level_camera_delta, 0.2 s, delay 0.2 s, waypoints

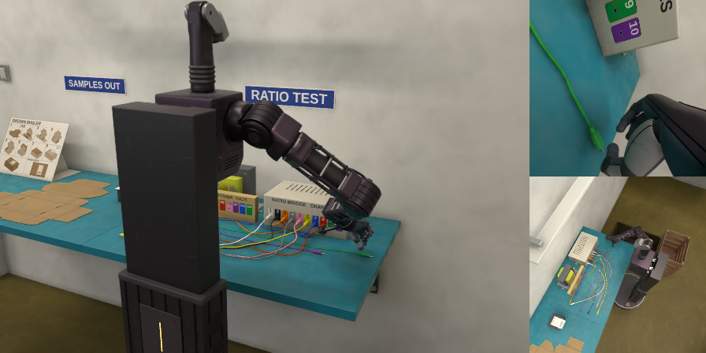R 334 689 1427, 50 84 -22, 40 0 92, 9, tips 15 24 91, 15 55 92, 5 36 62, -8 34 55, -18 33 50. Base. Camera 724, 0 30 95, 100 0 0

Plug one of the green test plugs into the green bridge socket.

R499532502500499500501t500500500i500500500m500500500r500500500l501500499 B500500500
